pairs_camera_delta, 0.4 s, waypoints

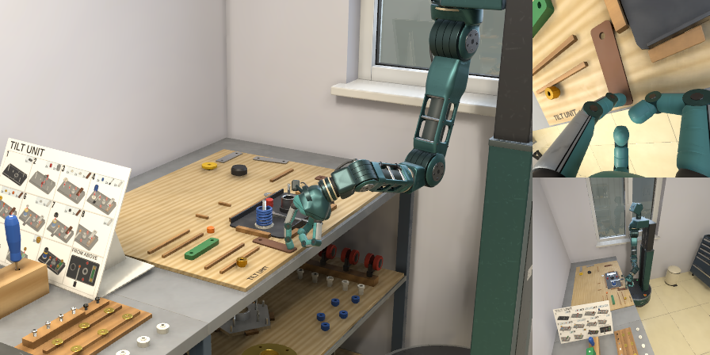R 65 165 2042, -44 86 27, 90 40 18, 10, tips 0 -1 153, 17 10 113, -17 10 112. Base. Camera 1629, 0 -95 -33

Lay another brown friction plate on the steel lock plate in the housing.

position x=+8 y=-3 z=+11 rotation rx=+0.2 ry=+0.1 rz=-0.1 grip=+1 thumb thumb_x=+0 thumb_y=+1 thumb_z=+0 index index_x=+0 index_y=+0 index_z=+0 middle middle_x=+0 middle_y=+0 middle_z=+0 | base forward=+0 left=+0 turn_left=+0.0
